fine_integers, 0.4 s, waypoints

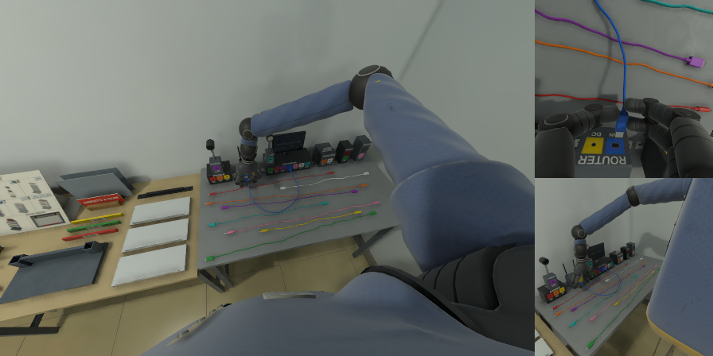R 754 -37 837, 4 11 -99, -10 99 11, 6, tips 0 -17 158, 15 9 160, -15 13 160. Base. Head -12 50. Camera 133 -22 1620, 62 -13 -77, -21 -98 0
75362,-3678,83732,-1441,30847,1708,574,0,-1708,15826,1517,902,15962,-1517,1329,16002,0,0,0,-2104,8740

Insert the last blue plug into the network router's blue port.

77551,-3757,82398,-1443,30780,1713,0,0,-108,14926,1517,-396,15261,-1517,-71,15302,-2,-5,-7,-2102,8740
